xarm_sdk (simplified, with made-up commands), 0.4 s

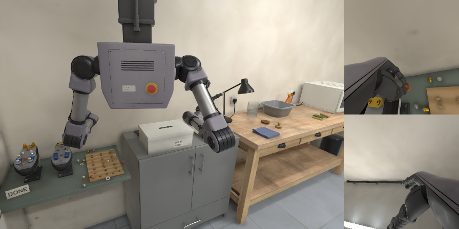R 237 -423 567, 2 -73 68, 82 40 41, 96, tips 15 -12 123, 26 105 124, 5 106 125, -16 106 122, -40 102 103. L 437 433 182, 1 0 -100, -68 -73 -1, 0, tips 14 -38 123, 21 -57 124, 5 -44 63, -12 -42 56, -28 -39 51. Base. Camera -862 -35 813, 93 -12 -34, -12 -99 3
right.set_servo_cartesian([237.2, -423.2, 567.4, 30.9, 37.1, -43.8])
right.set_gripper_position(850)
right.move_thumb(15.0, -12.1, 123.1)
right.move_index(25.9, 105.4, 124.4)
right.move_middle(5.0, 106.3, 125.3)
right.move_ring(-16.1, 106.2, 121.7)
right.move_little(-39.7, 102.0, 103.2)
left.set_servo_cartesian([437.3, 432.8, 182.2, -179.7, -0.2, -43.1])
left.set_gripper_position(0)
left.move_thumb(14.1, -38.4, 123.3)
left.move_index(21.4, -57.3, 124.1)
left.move_middle(5.0, -44.4, 63.5)
left.move_ring(-11.7, -42.1, 56.1)
left.move_little(-27.6, -39.3, 51.2)
base.move(0.0, 0.0, 0.0)

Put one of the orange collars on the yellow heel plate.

right.set_servo_cartesian([236.9, -423.2, 567.1, 30.9, 37.2, -43.8])
left.set_servo_cartesian([385.8, 488.8, 227.9, -180.2, -0.4, -59.0])
left.move_thumb(16.6, -48.1, 119.2)
left.move_index(20.4, -48.8, 121.2)
left.move_middle(5.0, -43.9, 63.9)
left.move_ring(-11.5, -41.8, 56.7)
left.move_little(-27.3, -39.4, 51.2)
base.move(0.0, -0.1, 0.0)
